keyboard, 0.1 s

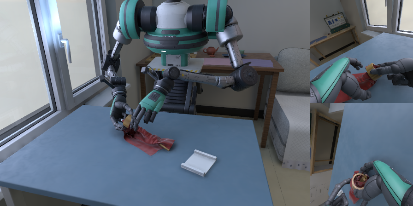R -120 410 805, 63 14 -76, -55 78 -31, 45, tips 15 15 125, 24 75 125, 6 75 126, -10 43 56, -22 42 51. L -68 409 784, -34 94 6, 43 10 90, 75, tips 15 -2 124, 24 -91 125, 6 -92 125, -10 -40 66, -22 -39 60. Base. Camera 478, -1 39 92, 100 3 0

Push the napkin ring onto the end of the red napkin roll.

R> x15 L> a2 r2 w2 k1 j4
